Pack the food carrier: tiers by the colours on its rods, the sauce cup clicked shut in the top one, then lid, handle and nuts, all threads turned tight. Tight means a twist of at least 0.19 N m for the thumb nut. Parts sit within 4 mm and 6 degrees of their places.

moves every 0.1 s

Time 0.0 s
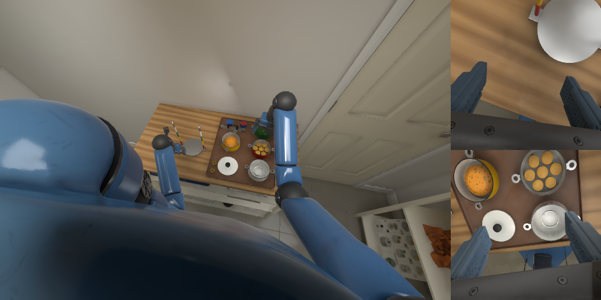C560 R548658363491599514597512478094e555631281 L432697359493593535600507502094e459653263

hold
B501496499
B503486497
B506472494
B509460492
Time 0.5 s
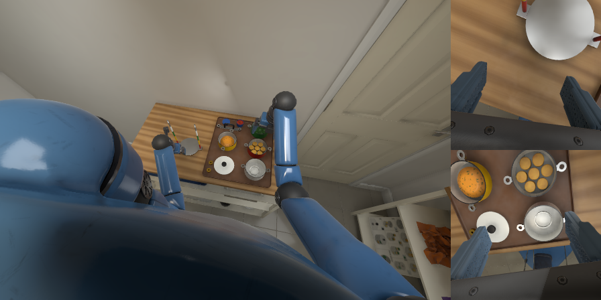C560 R549658363492599514597511478094e556631281 L433698359494594535600506502094e460653263

B511450490
B512443488
L504498499 B513441487
B513443488
B511449489
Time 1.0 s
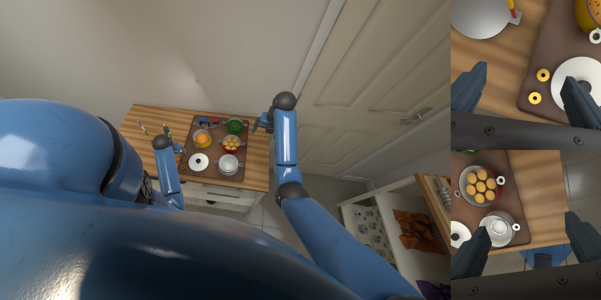C560 R547659363491599514597512478094e550631282 L431696359492593535600508502094e454653264

B509457491
B507468493
B504480495
hold
hold
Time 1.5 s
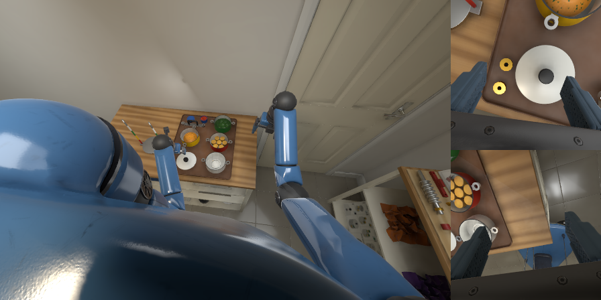C560 R547658364491598515597512478094e553631282 L431696359492593535600508502094e457653263

hold
hold
hold
hold
hold
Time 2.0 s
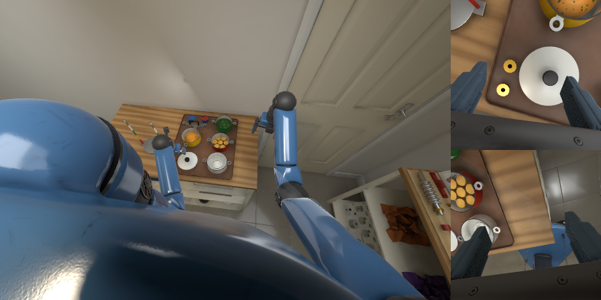C560 R547658363491599514597512478094e555631281 L432697359493594535600507502094e459653263

hold
hold
R497499500
R500500499 L500501501500501500460
R506504496499501500500 L506501504501502499460
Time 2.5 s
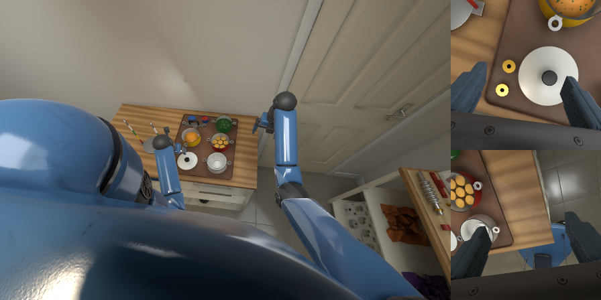C560 R548659363491599514597512478094e556631281 L433697359493593535600507501094e460653263

R515509492499503500500 L515502509503505499460
R525515486498505500500 L526503516506509498500
R532520480498507500500 L535505522508513497500
R533522477497507500500 L541506524509514496460
R533523475497507500500 L545506522510514496460
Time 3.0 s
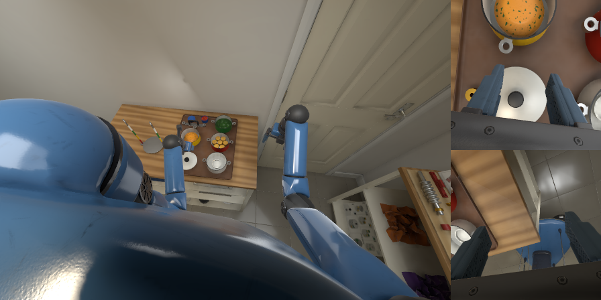C560 R563668354493599511594511467094e560637274 L449700370506588547598503481047e458653264

R532522473497508500500 L547504521510514495500
R531522470497508500500 L549504519510514495500
R530521468497508500500 L552503516511514495500
R529521467497508501500 L554502513511514494500
R526520467497508501500 L555501510511513493500
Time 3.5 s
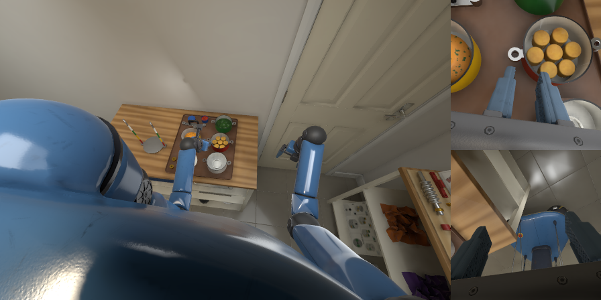C560 R580681337493600507587510452094e566645260 L478702379528576558590501457029e458653265

R522517468497508500500 L555501507511512493500
R516513475497506500500 L553501504510511493500
R510508484498503500500 L548501502509510494500
R504503493499501500500 L536500500507507495500
L522500499504504496500
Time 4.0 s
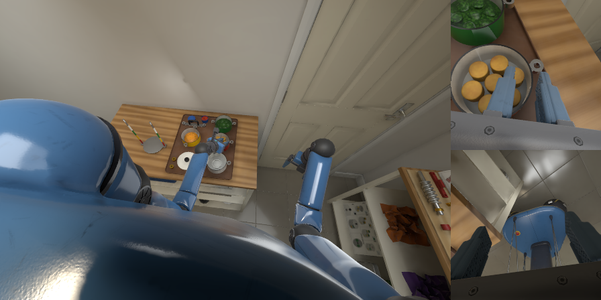C560 R586686327493600504583508445094e567648251 L502703381545563563582500442029e459653267

L510500499502502498500
L503499500
L500499500
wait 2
R500500500
hold
R501500500
hold
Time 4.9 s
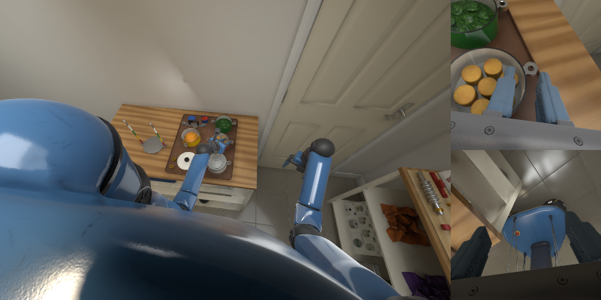C560 R586686327493600504583508446094e567648251 L504703381547562564581500441029e459653267

hold
L500501500
L502506501
L504512502
L505517503
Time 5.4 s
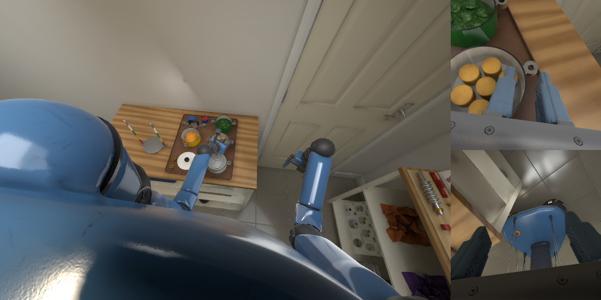C560 R586686327493600504583508445094e567648252 L505705382547562564581500441029e459653268

L504519504
L503516503
L502512502
L501507501
hold
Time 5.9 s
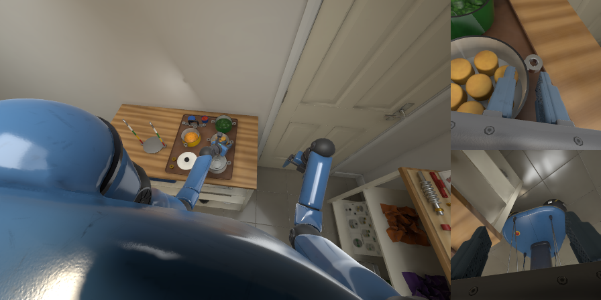C560 R586686327493600504583508446094e567648251 L506713383547562564581500441028e460653272

hold
L500499499500500500472
hold
L500500500
hold
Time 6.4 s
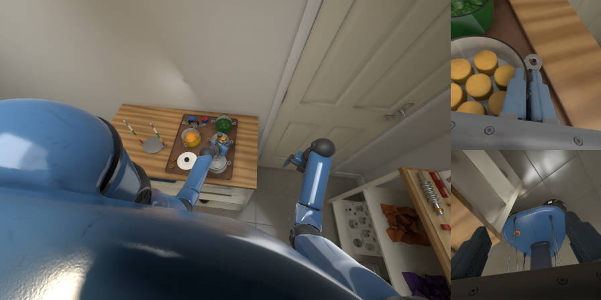C560 R586686327493600504583508445094e567648252 L506713383547562564581500441008e460653272

hold
hold
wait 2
L499492500
L496484500
L486472500
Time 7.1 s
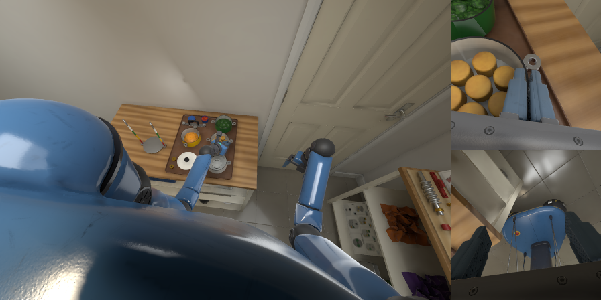C560 R586686327493600504583508445094e567648251 L505710383547562563581499441007e460653271

L475465499
L467462499
L464462499501501501500
L462462500
L462463500
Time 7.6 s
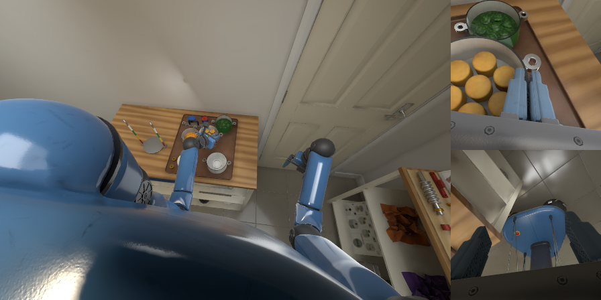C560 R587686327493600504583508446094e567648252 L488691382547562563580500441007e459653266

L462463500
L462462500501501500500
R500499499 L461462500
L461462500
L461462500
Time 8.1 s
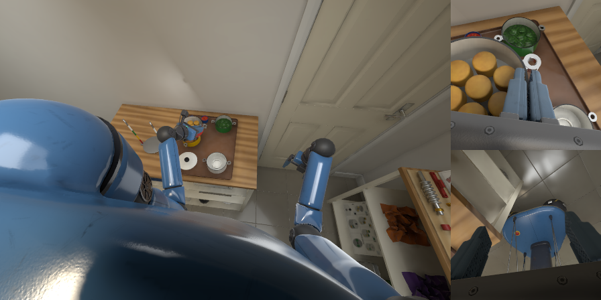C560 R586686327493600504583508446094e567648251 L467671382548562563580499440007e457653269

L461463500501501501500
L461463500
L460464500
L457467500
L455470500501501501500
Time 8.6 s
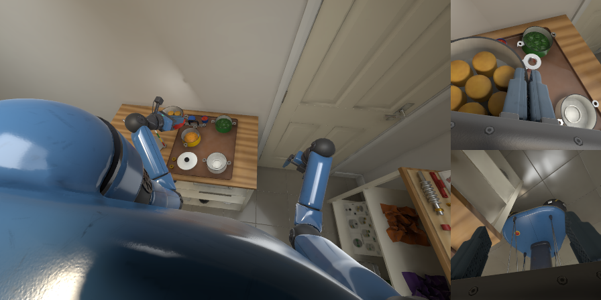C560 R586686327493600504583508445094e567648251 L447654381548562562580500439007e450652281

L453475500
L451480500
L449487499
L448494499501501501500
L449503499
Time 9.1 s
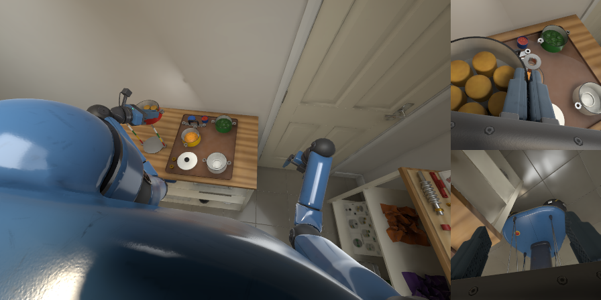C560 R587686327493600504583508445094e567648251 L418644381549562562578500438007e435646292

L452511499
L460520499
L471526499
L484525499
L495518499
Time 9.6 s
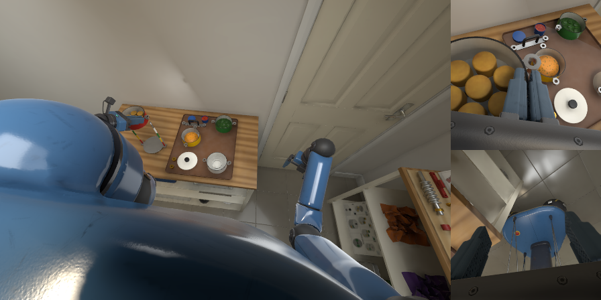C560 R587686327493600504583508445094e567648251 L399655380549561562578500438007e427643293

L500509499
hold
hold
hold
hold
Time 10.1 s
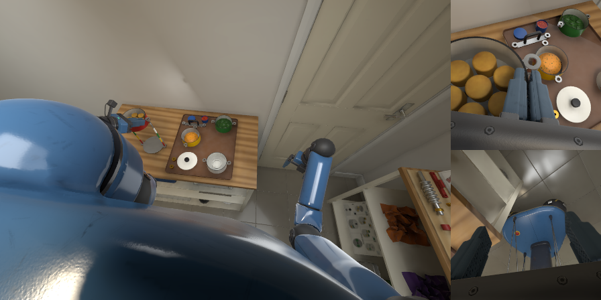C560 R586686327493600504583508445094e567648251 L398657380549562562578501438007e427643293

hold
hold
hold
L501498499501500501500
hold
L500498499501500500500
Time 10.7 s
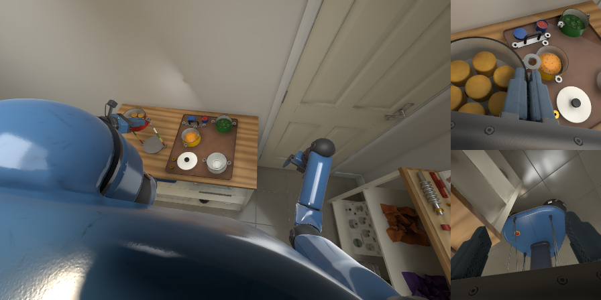C560 R587686327493600504583508445094e567648251 L399657380548562562578501438007e427643292

hold
L499502500
L499508500
L500514500500501500500
L500518500
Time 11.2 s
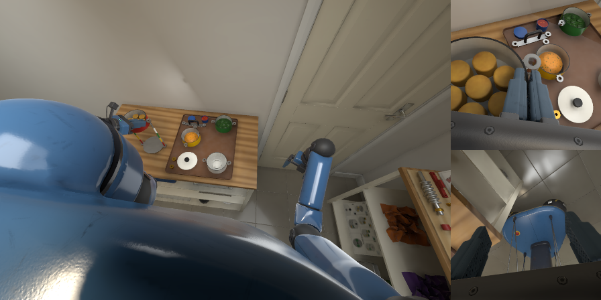C560 R587686327493600504583508445094e567648251 L398661380549561562578500437007e428643292

L500525500501500500500
L500535499
L500543499
L500547499
L500549499
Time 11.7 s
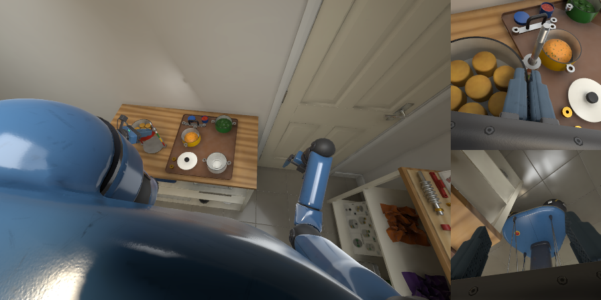C560 R587686327493600504583508445094e567648251 L398682381550561562578500437007e429644291

L500549499
L500546500
L500543500
L499534499
L499523499
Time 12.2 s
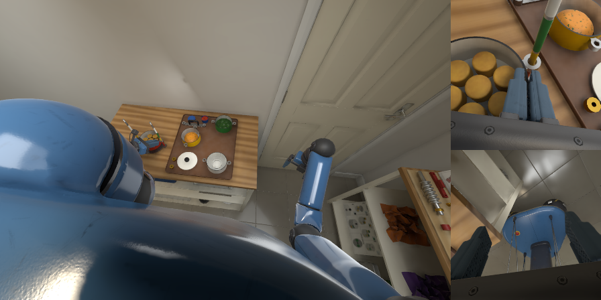C560 R587686327493600504583508445094e567648251 L399707381550560562578500437007e425641295

L499513499
L500505499
L501501499500500500519
hold
L500500500
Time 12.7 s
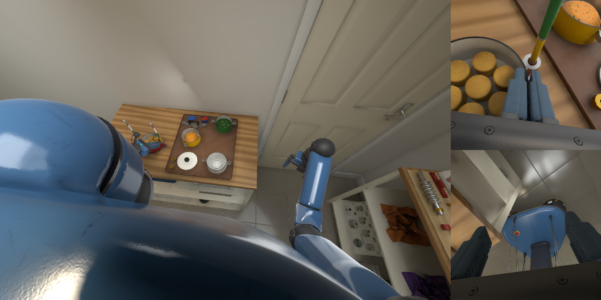C560 R586686327493600504583508446094e567648252 L398711381550561562578500437007e423640297

L500500500
hold
hold
hold
hold
L500491500
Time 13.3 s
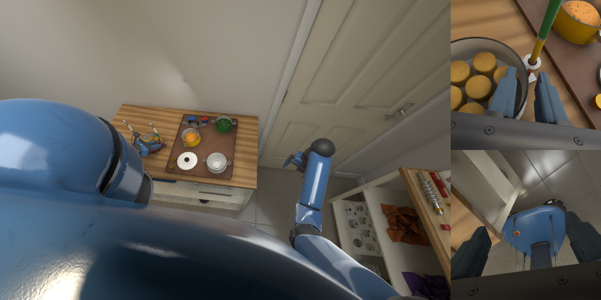C560 R586686327493600504583508445094e567648251 L398711381550561562578500437026e423640296

L501483498500499500503
L510480489500497500500
L520480481500494500500
L535487482501491499500
L547495488501488499503
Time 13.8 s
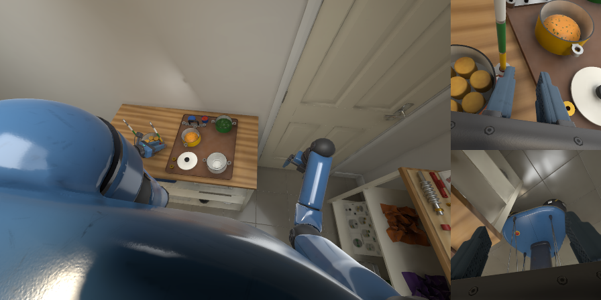C560 R587686327493600504583508446094e567648252 L410702374542561567585500447029e439649283

L552499498501487499500
L553499508502488499500
L551500517502489499500
L548501522501489499500
R499500500 L546501525501488499500
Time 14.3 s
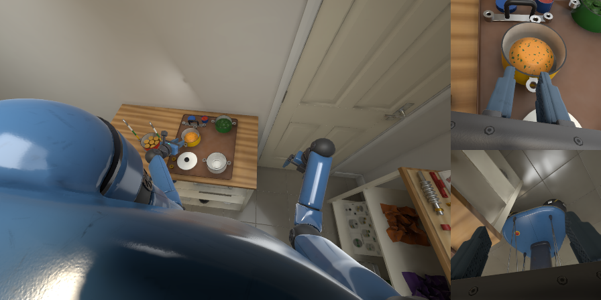C560 R586686327493600504583508446094e567648251 L437702382526559576594500467029e457653267

L545500528501488499500
L543500530501489499500
L540500530501489499500
L531500525502492500500
L521500517501495500500
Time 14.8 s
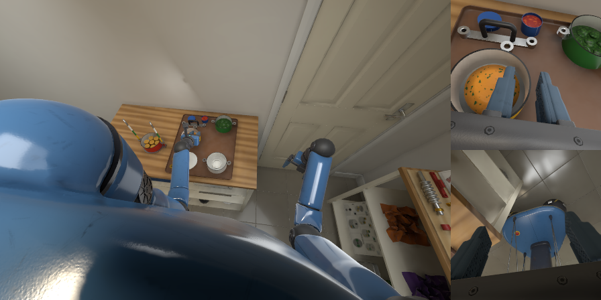C560 R586686327493600504583508446094e567648251 L457702397512557581599500485029e458653270

L510499508
L502499502500499500500
hold
L500500499
L500501500
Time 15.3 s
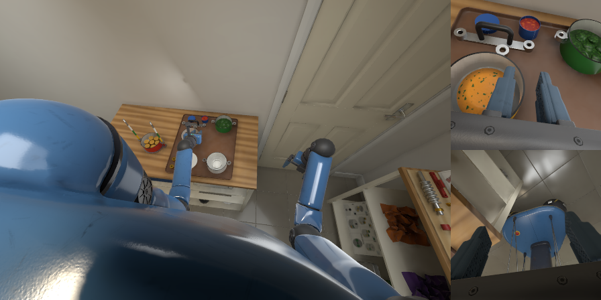C560 R586686327493600504583508446094e567648252 L459702398511557581599500487029e458653272

L500507501
L500513503
L501518504
L501519505
L500517504
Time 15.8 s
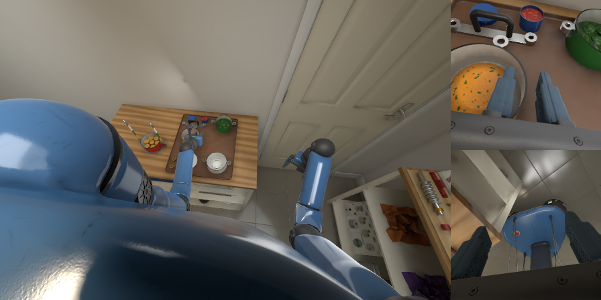C560 R586686327493600504583508445094e567648251 L459709400511557581599500487029e458653275

L500512503
L500507501
hold
hold
L500500499500500500471
L500500500
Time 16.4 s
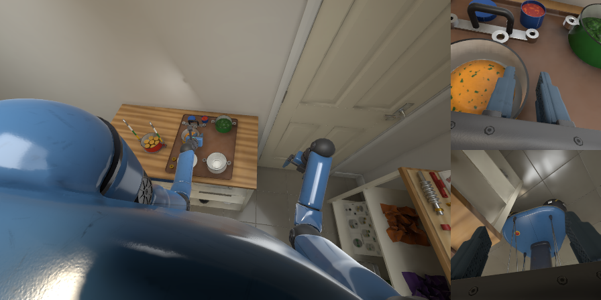C560 R586686327493600504583508446094e567648252 L459713401511557582599500487029e458653277

hold
L500500500
hold
hold
L500500500
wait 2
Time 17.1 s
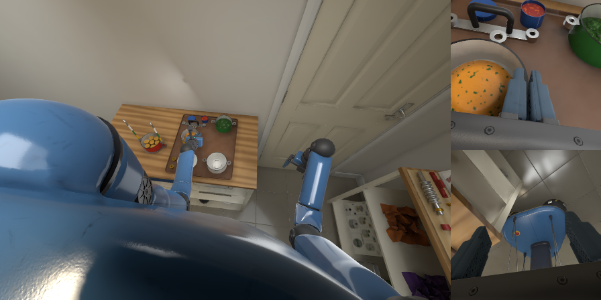C560 R586686327493600504583508446094e567648252 L459713401511557582599500487008e458653278

R504495503502501499500 L501492499499501500500
R509489507506502498500 L504484498499503500500
R516481511510503496500 L514476494500508500500
R522474513513505495500 L524471488501514501500
R526467514515505494500 L528470484501517501500
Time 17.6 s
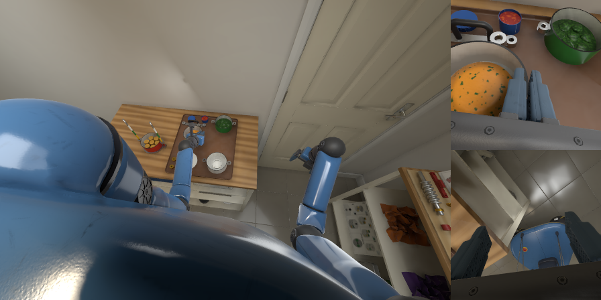C560 R595676332500598521581512442094e568648251 L467703396523558578596500472008e458653273

R527464513516505493500 L530472484501518500500
R527463511516505493500 L530474485501519500500
R526462509516505493500 L529476484501519501500
R526460507516506492500 L529477484501519501500
R525458505515506492500 L530476484501519500500
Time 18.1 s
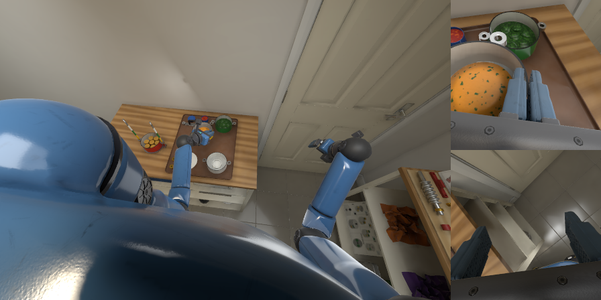C560 R609655338516586548577520439094e571648249 L483690388548558566581500441008e458653269

R525457502515505492500 L529475483501518500500
R524456499515505492500 L529475483501518500500
R523455496515505492500 L530476483501519500500
R522454494515505491500 L529476483501519500500
R520453491515506490500 L528476483501518500500
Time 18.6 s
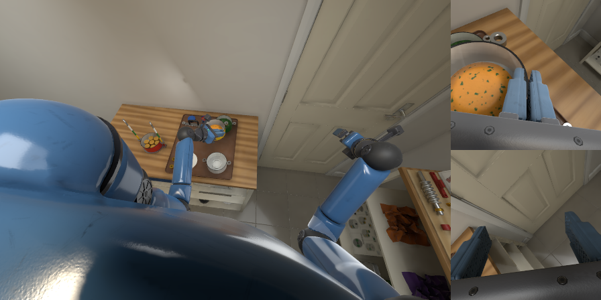C560 R622629337534565568574525438094e573648249 L499677379568557546556500417008e458653272

R519453489515506491500 L528476483501518500500
R517453487514505491500 L528475483501519500500
R515456485513505491500 L528476482501519500500
R510467488510504493500 L528476482501518500500
R506479492506502495500 L528476482501518500500
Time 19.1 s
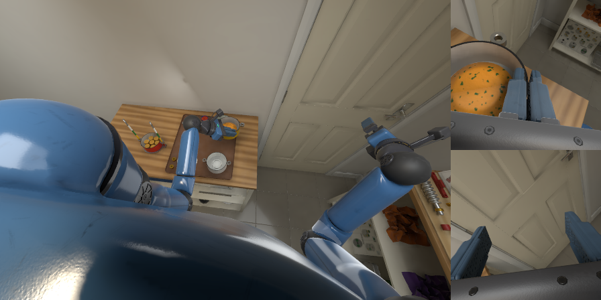C560 R629609331548544576573529438094e575648247 L513666370579557522527500404008e460652279

R503490496 L527476482501518500500
L526476482501518500500
L526476482501519499500
L526476482501519499500
L526476482501518500500
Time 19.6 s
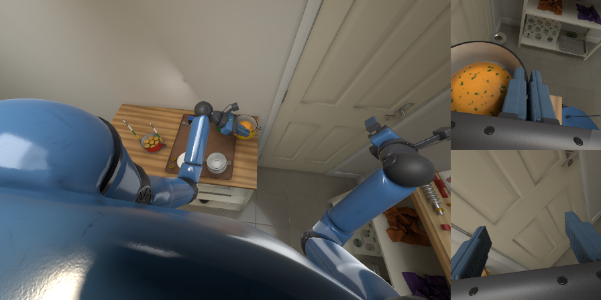C560 R630606330549541577573528438094e575648247 L530653359582557491489501401008e464649291

L525476482501517500500
L524477482501517499500
L522478484501516499500
L516483488501512500500
L510489492501508500500
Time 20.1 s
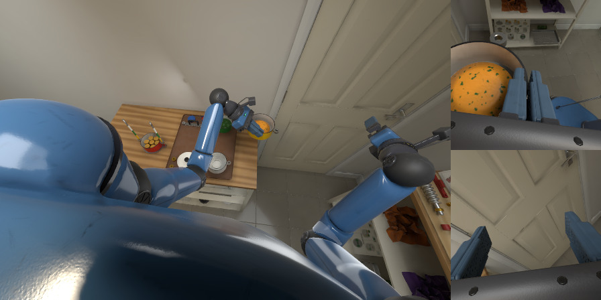C560 R630606330549541577573528438094e575648247 L541642351576557469461501408008e471645301

R499499499 L505494496500504499500
hold
L499499500501500499500
hold
hold
hold
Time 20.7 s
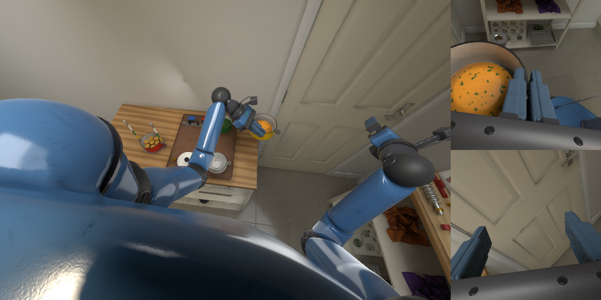C560 R630606330549541577573528438094e575648247 L542642350576556467459502409008e473644303

B500504502
B500511507
B500519513
B499527519
B499535524
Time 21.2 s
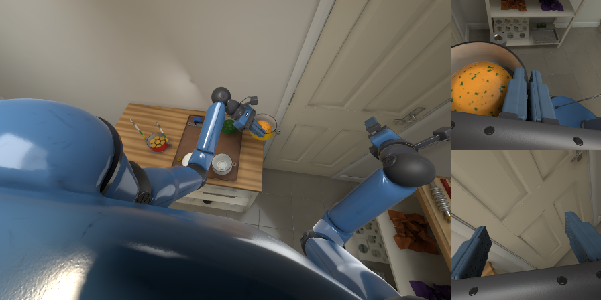C560 R629607330548541577573529439094e573648248 L541642351575557467459501409008e470644303

B498541527
B498546531
B498550534
B498554537
B497556539
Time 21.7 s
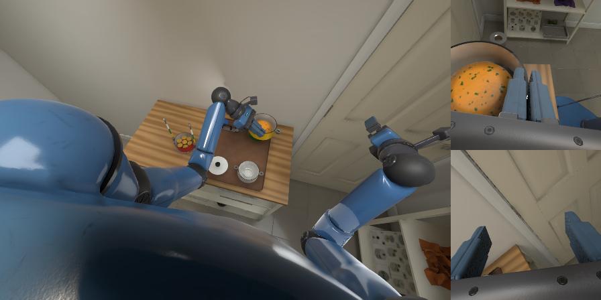C560 R630606330549541577573529438094e575648247 L542642350576557467459501409008e472644303

B496558540
B497559540
B497559540
B497557539
B497554537
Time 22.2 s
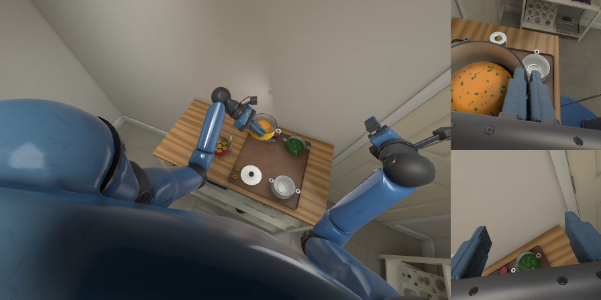C560 R630606330549541577573528438094e576648247 L542642350576556467459501409008e473644302

B498550534
B498545531
B498539527
B499534523
B500527519
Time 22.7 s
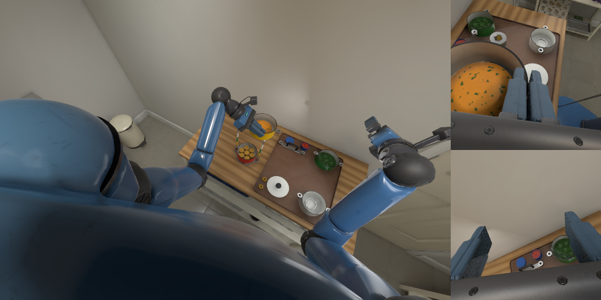C560 R630606330549541577573528438094e574648248 L542642350576556467459501409008e471644302

B500520514
B499511508
hold
hold
hold
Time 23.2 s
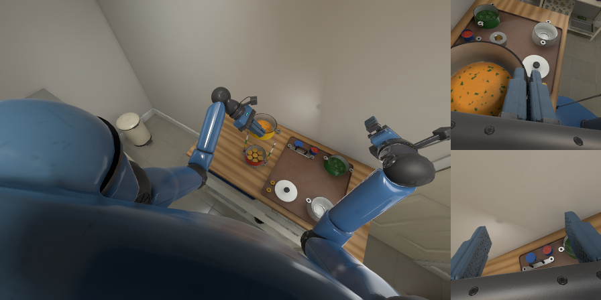C560 R630606330549541577573528438094e576648247 L542642350576556467459502409008e473644302

hold
hold
hold
hold
hold
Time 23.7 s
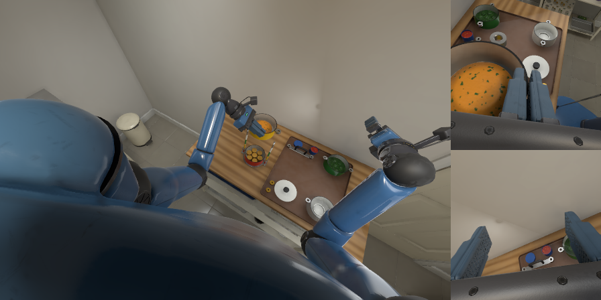C560 R630606330549541577573528438094e576648247 L542642350576556467459501409008e473644302

hold
hold
L503505498
L504513498
L503524499
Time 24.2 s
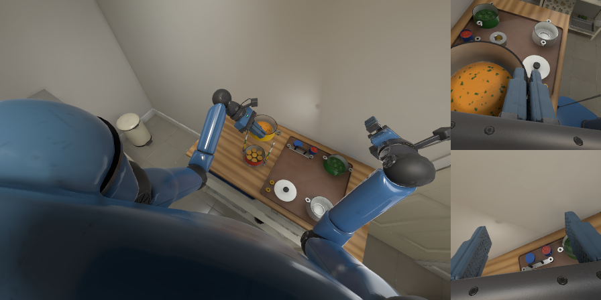C560 R630606330549541577573529438094e575648247 L543645350576556467459502409008e472644302

L502532499
L501527499
L500518499
L500508499
L500502500
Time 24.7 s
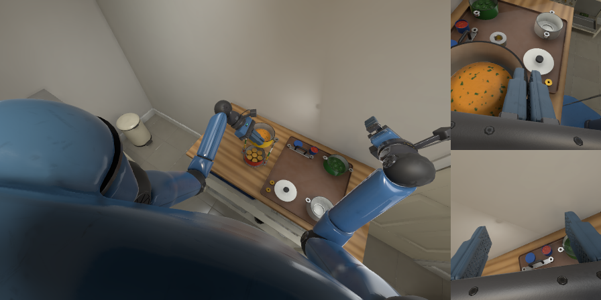C560 R630606330549541577573528438094e575648247 L544657350576556467459501409008e471646297

hold
hold
hold
L500498499501500500500
L499499500502500499500
L498500500504500498500
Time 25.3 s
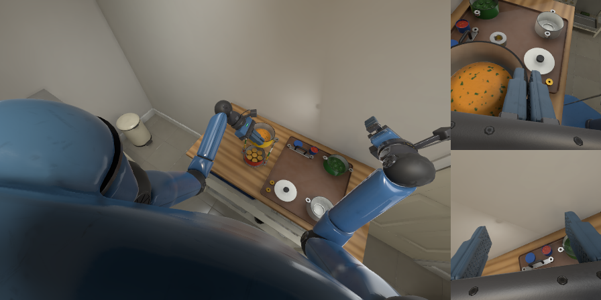C560 R630606330549541577573528438094e575648247 L544657350576557468459502409008e471646297

L498506500504500498500
L499514500
L499524500
L499533500
L500542500
